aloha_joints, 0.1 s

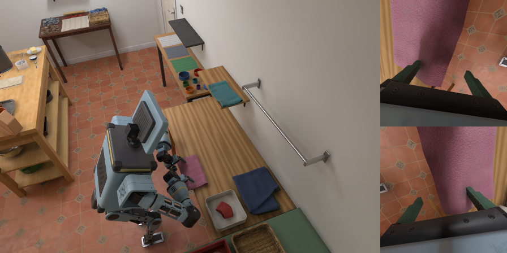R joints 83 33 -97 132 20 -96 10, 377 -100 755, 51 1 -86, 86 -1 51, 107. L joints 89 28 -103 130 23 -97 15, 376 83 755, 51 1 -86, -86 0 -51, 107. Torso joints 389. Base. Camera 170 -980 2349, 20 65 -73, 94 -33 -4
[1.550, 0.485, -1.794, 2.275, 0.409, -1.694, 0.268, 0.97, 1.450, 0.572, -1.700, 2.311, 0.346, -1.681, 0.170, 0.97, 0.389, 0.000, 0.000, 0.000]

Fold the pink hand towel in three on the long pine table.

[1.560, 0.486, -1.776, 2.293, 0.438, -1.711, 0.265, 0.97, 1.471, 0.571, -1.693, 2.329, 0.382, -1.697, 0.175, 0.97, 0.390, 0.000, 0.000, 0.000]
